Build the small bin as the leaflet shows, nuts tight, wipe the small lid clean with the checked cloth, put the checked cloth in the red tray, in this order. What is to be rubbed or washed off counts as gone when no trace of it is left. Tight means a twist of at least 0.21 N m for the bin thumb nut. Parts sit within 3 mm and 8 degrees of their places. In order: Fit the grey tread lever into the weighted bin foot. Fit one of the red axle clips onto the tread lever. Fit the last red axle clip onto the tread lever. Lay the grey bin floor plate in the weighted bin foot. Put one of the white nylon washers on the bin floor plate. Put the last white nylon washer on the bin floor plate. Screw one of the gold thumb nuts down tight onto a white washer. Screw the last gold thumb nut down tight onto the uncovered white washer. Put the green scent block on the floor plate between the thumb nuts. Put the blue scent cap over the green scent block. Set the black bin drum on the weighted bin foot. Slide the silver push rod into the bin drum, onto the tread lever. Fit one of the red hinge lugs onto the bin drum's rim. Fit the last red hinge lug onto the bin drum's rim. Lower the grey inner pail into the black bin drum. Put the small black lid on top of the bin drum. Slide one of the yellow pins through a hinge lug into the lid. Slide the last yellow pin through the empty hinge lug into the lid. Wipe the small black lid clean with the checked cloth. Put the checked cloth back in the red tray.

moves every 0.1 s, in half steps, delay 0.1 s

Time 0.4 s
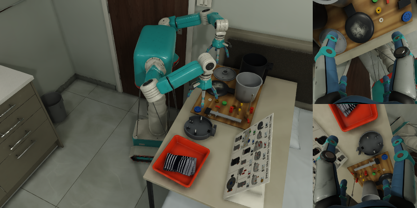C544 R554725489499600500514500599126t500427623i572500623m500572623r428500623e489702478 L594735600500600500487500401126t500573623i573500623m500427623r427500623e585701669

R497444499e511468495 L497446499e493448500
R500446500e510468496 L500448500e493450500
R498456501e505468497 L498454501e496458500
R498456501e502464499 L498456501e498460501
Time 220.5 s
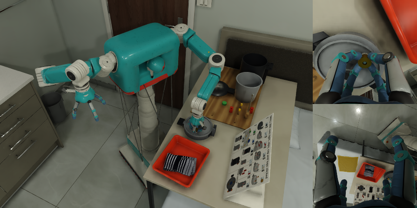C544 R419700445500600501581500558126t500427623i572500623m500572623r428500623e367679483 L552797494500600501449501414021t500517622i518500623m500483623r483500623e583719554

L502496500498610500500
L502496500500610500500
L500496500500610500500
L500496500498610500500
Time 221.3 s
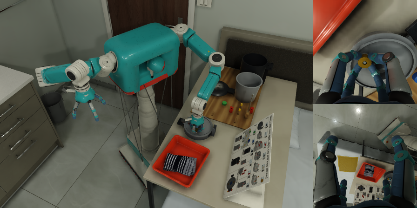C544 R419700445500600501581500558126t500427623i572500623m500572623r428500623e367679483 L552797494500600500418500557021t500517623i518500623m500483623r483500623e583717553

L500496500500610500500
L500496500500610500500
L500496500498610500500
L500496500498602500500t500488494i483500491m500518491r517500491
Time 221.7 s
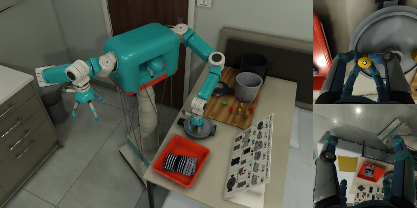C544 R419700445500600501581500558126t500427623i572500623m500572623r428500623e367679483 L552797494500600501486499599021t500517623i518500623m500483623r483500622e582716553

L500496500500564500500t500496499i494500498m500506498r506500498
L500496500500524500500t500501500i501500500m500499500r499500500
Lt500502500i502500500m500498500r498500500
Lt500503499i503500499m500497499r497500499
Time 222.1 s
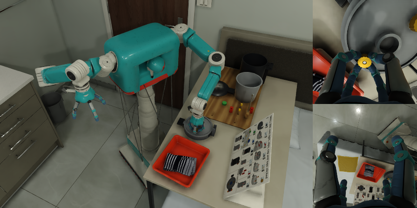C544 R419700445500600501581500558126t500427623i572500623m500572623r428500623e367679483 L552797493500600500535500594023t500519623i519500624m500482624r482500623e582716553

Lt500503499i503500499m500497499r496500499
Lm500497500r497500500
Lt500501500m500497500
L498496502500492500500t500501501r498500501
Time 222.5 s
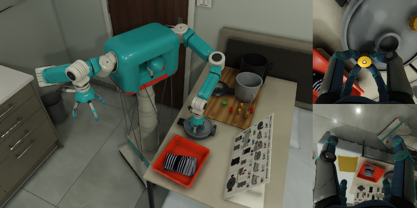C544 R419700445500600501581500558126t500427623i572500623m500572623r428500623e367679483 L553796493500600500535500594030t500522622i523500623m500479623r479500622e583716553

L498496502502454500500
L498498502502414500500
L498498502500394500500t500501500r499500500
L500498500500390498500
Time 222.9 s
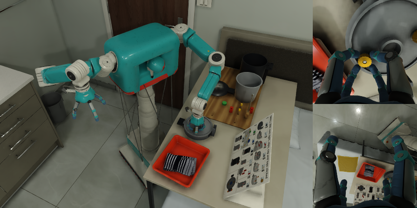C544 R419700445500600501581500558126t500427623i572500623m500572623r428500623e367679483 L552796493500600501502499600033t500523623i523500623m500477623r477500623e582716553

L500498500500390500500r499500500
L498498502500390500500
L500496502500390500500
L500496500500390500500
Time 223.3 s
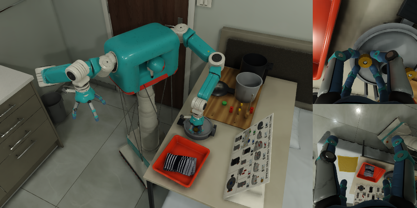C544 R419700445500600501581500558126t500427623i572500623m500572623r428500623e367679483 L552797493500600500428500570034t500524623i523500623m500477623r477500623e582717553

L500498500500390500500
L498498502500390500500
L500496502500390500500
L500496502500390500500
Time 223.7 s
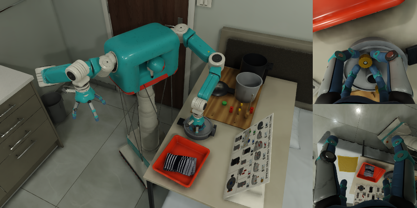C544 R419700445500600501581500558126t500427623i572500623m500572623r428500623e367679483 L552796493500600500400500495034t500524623i523500623m500477623r477500623e583718554

L498498500500392500500
L498498500500390500500
L500498502500390500500
L500498502500390500500
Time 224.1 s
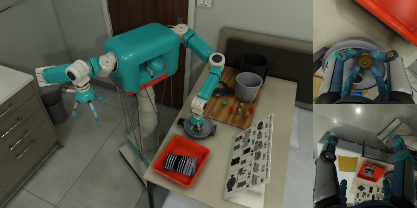C544 R419700445500600501581500558126t500427623i572500623m500572623r428500623e367679483 L552796493500600500436500423034t500524623i523500623m500477623r477500623e583719554

L498498502500390500500
L498498502502390500500
L500496500502390500500
L500496500500390500500
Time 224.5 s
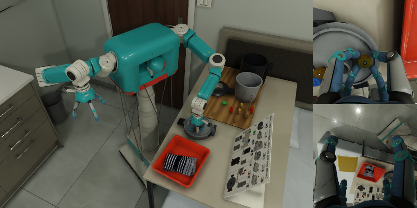C544 R419700445500600501581500558126t500427623i572500623m500572623r428500623e367679483 L552797494500600500513500401033t500524623i523500623m500477623r477500623e583720555

L498498500500390498500
L498498502500390500500
L498498502500390500500
L502496502500390500500
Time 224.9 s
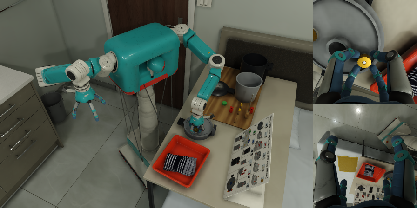C544 R419700445500600501581500558126t500427623i572500623m500572623r428500623e367679483 L552796493500600500581500442033t500524623i523500623m500477623r476500623e583722555

L500498502500390500500i501500501
L498498500500390500500
L498498500500390500500
L500496500500398500500t500496500i496500500m500503500r504500500
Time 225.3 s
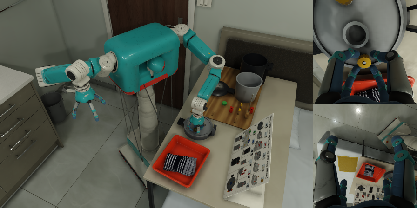C544 R419700445500600501581500558126t500427623i572500623m500572623r428500623e367679483 L552797493500600500598500520033t500524623i524500623m500477623r476500623e583724556

L500498502500436500500t500495500i494500500m500504500
Lt500495500r505500500
Lt500495500i494500500m500504500r505500500
L498498500500500500500t500495500i500500499m500504500r505500500
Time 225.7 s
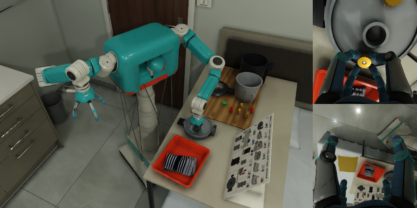C544 R419700445500600501581500558126t500427623i572500623m500572623r428500623e367679483 L553797493501600500577500564026t500520623i520500624m500480623r480500623e583725556

Lt500500499i500500499m500499500r505500500
Lt500496498i492500497m500505498r505500498
L498498500500508500500t500490495i482500492m500514493r513500493
L498498502500546500500t500487494i480500491m500516492r515500491
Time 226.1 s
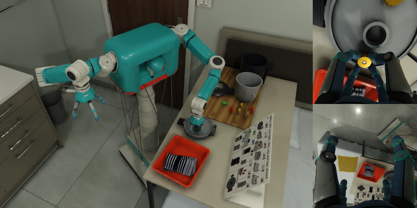C544 R419700445500600501581500558126t500427623i572500623m500572623r428500623e367679483 L552797493501600500578499562023t500518623i519500623m500482623r483500623e583725556

L500498500500586500500
L500498500500606500500t500489495i483500492r515500492
L500496500500610500500
L500496502500610500500
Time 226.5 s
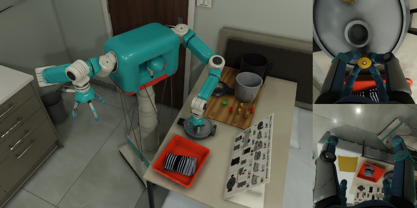C544 R419700445500600501581500558126t500427623i572500623m500572623r428500623e367679483 L552797493500600500600500505022t500517623i518500623m500482622r483500622e583724555

L500498502500610500500
L500496502498610500500
L500496502498610500500t500488494i482500491m500516492r516500491
L500496502500610500500t500489495i483500492m500515493r515500492
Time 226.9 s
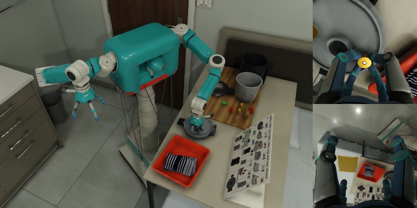C544 R419700445500600501581500558126t500427623i572500623m500572623r428500623e367679483 L552797493500600500572500431022t500517623i518500623m500482622r483500623e583722555

L500496502500610500500t500488494i482500491r516500491
L500496502500610500500t500487493i480500490m500518491r519500490
L502496502500610500500t500488494i482500491m500516492r516500491
L502496500498610500500t500487493i480500490m500518491r519500490
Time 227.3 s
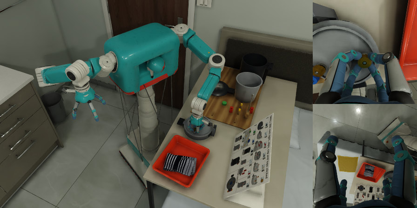C544 R419700445500600501581500558126t500427623i572500623m500572623r428500623e367679483 L552797493500600501498501400022t500517623i518500623m500482622r483500623e583720554

L502496500498610500500t500485492i478500488m500520489r521500488
L502496500500610500500i477500488m500521489r522500488
L502496500500610500500
L502496500498610500500
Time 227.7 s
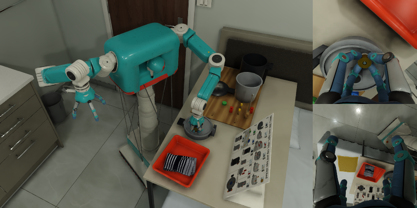C544 R419700445500600501581500558126t500427623i572500623m500572623r428500623e367679483 L552797494500600501425501434021t500517623i518500623m500482622r483500623e582719554

L502496500498610500500
L502496500500610500500
L502496500500610498500
L502496500500610500500
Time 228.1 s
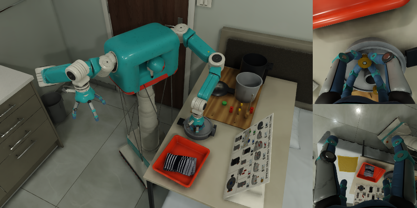C544 R419700445500600501581500558126t500427623i572500623m500572623r428500623e367679483 L552797494500600501400500510021t500517623i518500623m500482622r483500623e582718554

L502496500500608500500
L500496500498608500500
L500496500498610500500
L500496500500610500500
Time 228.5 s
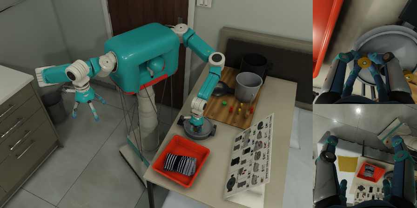C544 R419700445500600501581500558126t500427623i572500623m500572623r428500623e367679483 L552797494500600500439500579021t500517623i518500623m500482622r483500623e583717553

L500496500500610498500
L500496500500610500500
L500496500500604500500t500490495i485500493m500513494r514500493
L500496500500564500500t500497499i494500498m500505498r505500498
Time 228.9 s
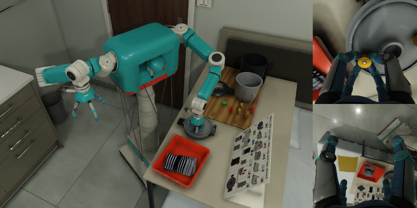C544 R419700445500600501581500558126t500427623i572500623m500572623r428500623e367679483 L552797494500600500516500599021t500517623i518500623m500482622r483500622e582716553

L500496500500524500500t500501500i501500500m500499500r499500500
Lt500502500i502500500m500498500r498500500
Lt500503500i503500500m500497500r497500500
Lt500503500i503500500m500497500r496500500
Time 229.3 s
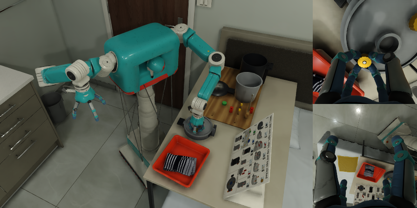C544 R419700445500600501581500558126t500427623i572500623m500572623r428500623e367679483 L553797493500600500535500594026t500520623i521500624m500480623r481500623e582716553

Lr497500500
Li503500500
Lt500501500i502500499m500499500r498500500
Lt500501500i501500499m500499500
L498498502500492500500
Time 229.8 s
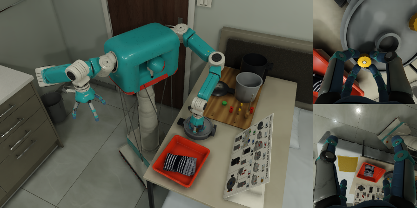C544 R419700445500600501581500558126t500427623i572500623m500572623r428500623e367679483 L553797493500600500535500594031t500523623i524500624m500478623r478500623e582716553

L498498502500454500500t500501500m500499500
L498496500500414500500
L500496500500394500500
L500498502500390500500
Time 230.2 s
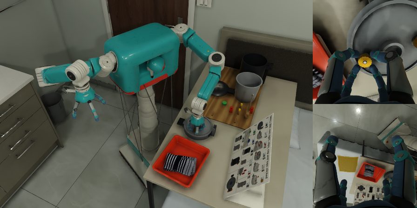C544 R419700445500600501581500558126t500427623i572500623m500572623r428500623e367679483 L552797493500600500492500600033t500524623i524500623m500477623r477500623e582716553

L500498502500390500500
L498496502500390500500
L498496500500390500500
L500498500500390500500
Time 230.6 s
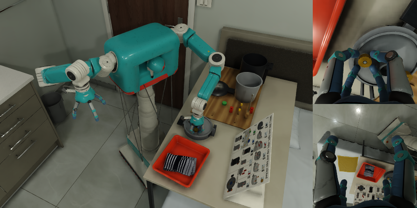C544 R419700445500600501581500558126t500427623i572500623m500572623r428500623e367679483 L552797494500600500422500562034t500524623i524500623m500477623r477500623e583717553

L500498502500390500500
L500498502500390500500r499500501
L500496500500390500500
L498498500500390500500
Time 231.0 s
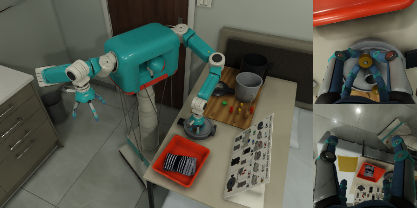C544 R419700445500600501581500558126t500427623i572500623m500572623r428500623e367679483 L553797493500600500401500485034t500524623i524500623m500477623r477500623e583718554

L498498502500392500500
L498498502500390500500
L500498502500390500500
L498498500500390500500
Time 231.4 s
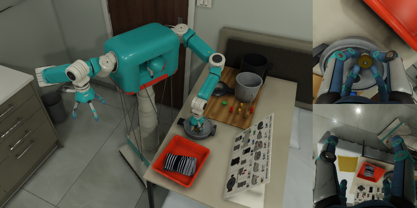C544 R419700445500600501581500558126t500427623i572500623m500572623r428500623e367679483 L552797493500600500444500417033t500524623i524500623m500477623r476500624e583719554

L498498502502390500500
L500496502500390500500m500498501
L500496500500390500500
L500498500500390500500
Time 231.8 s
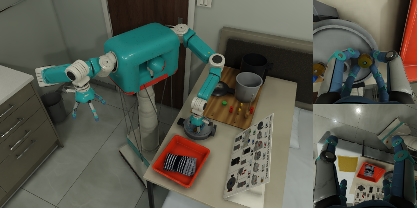C544 R419700445500600501581500558126t500427623i572500623m500572623r428500623e367679483 L553797493500600500522500403034t500524623i524500623m500476623r476500624e583720554

L498498502500390500500
L500498502500390500500
L500498502500390500500
L498498502500390500500e500502500
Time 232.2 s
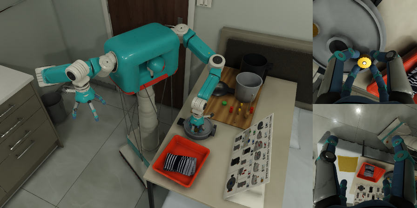C544 R419700445500600501581500558126t500427623i572500623m500572623r428500623e367679483 L553797493500600500587500450034t500524623i523500623m500476623r476500624e583722555

L498498502500390500500
L500496500500390500500
L500496500500390500500
L498498502500398500500t500495500i496500501m500505500r505500500
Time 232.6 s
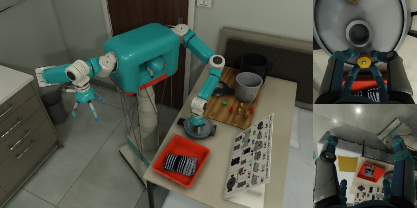C544 R419700445500600501581500558126t500427623i572500623m500572623r428500623e367679483 L553797493501600500595500530034t500524623i524500623m500476623r476500624e583723555

L498498502500436500500r506500500
L498498500500476500500t500494500i495500500m500506500r506500500
L500498500t500494500i493500500m500506500r507500500
Lt500499499i493500499m500506499r507500499
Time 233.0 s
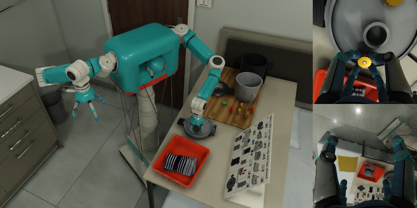C544 R419700445500600501581500558126t500427623i572500623m500572623r428500623e367679483 L552797493501600500577499564025t500519624i520500624m500481624r481500624e583724556

Lt500496498i493500497m500506497r507500497
Lt500490495i485500492m500514493r515500492
L500500502500508500500t500484491i478500486m500522487r522500486
L500498502500546500500t500483491i476500486m500523487r523500486
L500498500500586500500
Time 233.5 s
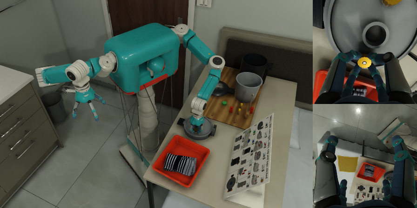C544 R419700445500600501581500558126t500427623i572500623m500572623r428500623e367679483 L552797493501600500581499559021t500517623i518500623m500482623r483500623e583724556

L500496500500606500500t500485492i478500487
L500496502500610500500
L500496502500610500500
L500496502500610500500
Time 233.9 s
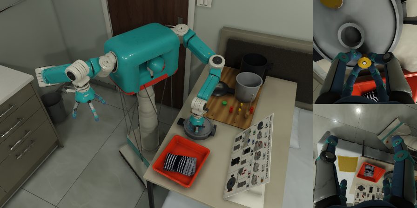C544 R419700445500600501581500558126t500427623i572500623m500572623r428500623e367679483 L552797493500600500599500485021t500517623i518500623m500482623r483500623e583723555

L500496502500610500500
L500496502500610500500
L500496502498612500500
L502496502498610500500
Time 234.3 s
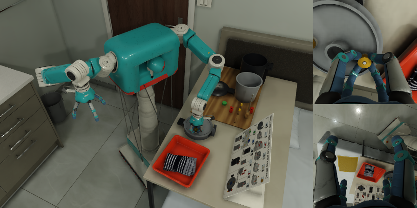C544 R419700445500600501581500558126t500427623i572500623m500572623r428500623e367679483 L552797493500600501556500417021t500517623i518500623m500482623r483500623e582721554

L502496502500610500500
L502496500500610498500
L502496500498610498500
L502496500498610500500
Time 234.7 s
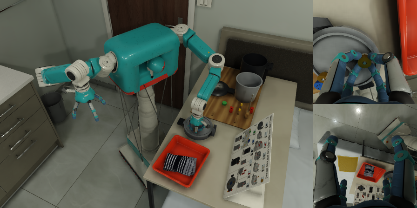C544 R419700445500600501581500558126t500427623i572500623m500572623r428500623e367679483 L552797494500600500477500403021t500517623i518500623m500482623r483500623e582720554

L502496500500610500500
L502496500500610500500
L502496500500610500500
L502496500498610500500
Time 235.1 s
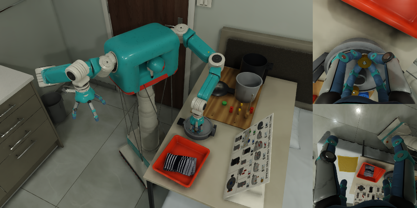C544 R419700445500600501581500558126t500427623i572500623m500572623r428500623e367679483 L552797494500600501413500450021t500517623i518500623m500482623r483500623e582719554

L502496500498612500500
L502496500498612500500
L502496498500610498500
L500496498500612498500
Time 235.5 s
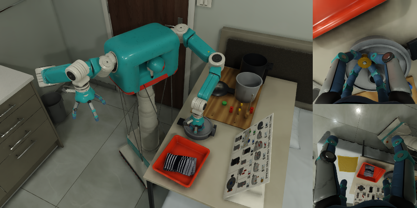C544 R419700445500600501581500558126t500427623i572500623m500572623r428500623e367679483 L552797494500600500404500529021t500518623i518500623m500483623r483500623e583718554

L500496498498612500500
L498496500498612502500
L498496500500612500500
L498496500500614500500
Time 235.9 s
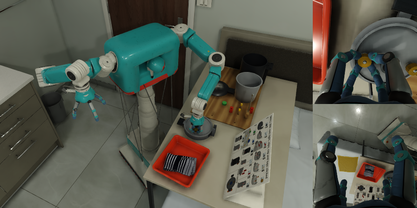C544 R419700445500600501581500558126t500427623i572500623m500572623r428500623e367679483 L553797493500600500456500590021t500519623i520500623m500484622r485500622e583717553

L496496500500614500500t500483491i476501487m500520488r520501488
L496496500500606500500
L496498504500568500500i476501487m500517490r518501489
Lt500482491i476501487m501519489r519501489
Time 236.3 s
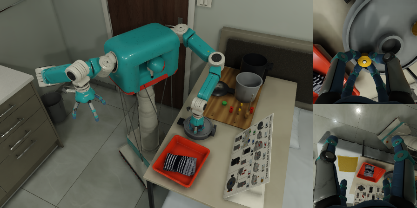C544 R419700445500600501581500558126t500427623i572500623m500572623r428500623e367679483 L552797493500600500530500595021t500519623i519500623m500484622r485500622e582716553

Li476501487m501520489r520501489
Li476501487r520501488
Lt500487494i482501491m501516492r516501492
Lt500496499i493500498m500506498r506500498
Lt500501500i501500500m500499500r499500500
Lt500502500i502500500m500498500r498500500
Lt500503499i503500499m500497499r497500499
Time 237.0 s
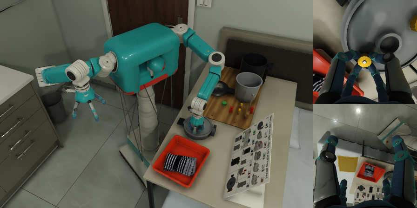C544 R419700445500600501581500558126t500427623i572500623m500572623r428500623e367679483 L552797493500600500534500594024t500520624i520500624m500482623r483500623e582716553

Lt500503499i503500499m500497499r497500499
Li503500500m500497500r497500500
Li501500500r496500500
L500496500500494500500m500498501r497500501
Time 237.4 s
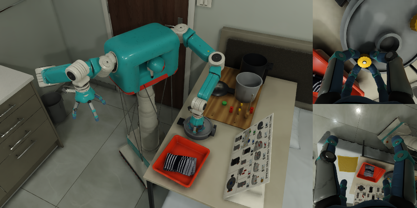C544 R419700445500600501581500558126t500427623i572500623m500572623r428500623e367679483 L552797494500600500535500594030t500523623i523500623m500479622r480500622e582716553

L500496500500460500500
L500496500500422500500m500498500
L500498502500404500500r499500500
L500498502500402500500m500499500
